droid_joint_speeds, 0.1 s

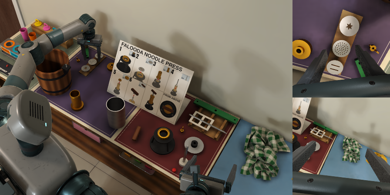R joints -4 68 50 143 -99 81 12, 469 -424 1165, 85 21 -47, 35 -91 23, 128. L joints 72 49 -68 56 -105 90 -137, 704 545 833, 0 0 -100, -61 79 0, 71. Torso joints 666. Base. Camera -99 -612 2198, 46 42 -78, 69 -72 2

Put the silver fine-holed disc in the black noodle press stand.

[0.00, 0.00, 0.00, 0.00, 0.00, 0.00, 0.00, 0.00, -0.07, -0.01, -0.01, -0.02, 0.00, -0.08, -0.01, 0.44, 0.000, 0.000, 0.000, 0.00]
